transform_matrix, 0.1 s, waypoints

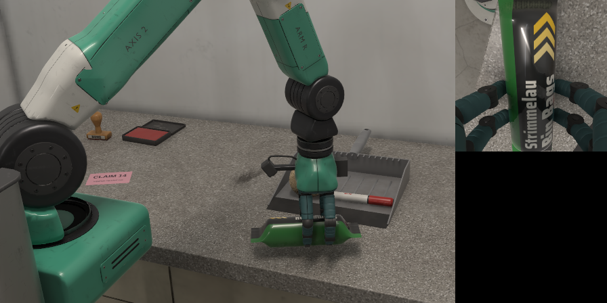R 406 -276 48, 0 0 -100, 92 39 0, 45, tips 19 -31 146, 18 30 146, -18 30 146, -18 -31 146. Camera -531 -587 637, 82 41 -40, 42 -90 -7
matrix: -0.387 0.922 0.002 0.406 0.922 0.387 -0.002 -0.276 -0.003 0.001 -1.000 0.048; gripper: 0.045; thumb: 0.019 -0.031 0.146; index: 0.018 0.030 0.146; middle: -0.018 0.030 0.146; ring: -0.018 -0.031 0.146

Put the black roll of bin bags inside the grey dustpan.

matrix: -0.218 0.976 0.002 0.454 0.976 0.218 0.001 -0.278 0.000 0.002 -1.000 0.125; gripper: 0.031; thumb: 0.019 -0.020 0.144; index: 0.018 0.016 0.142; middle: -0.018 0.015 0.143; ring: -0.018 -0.016 0.143
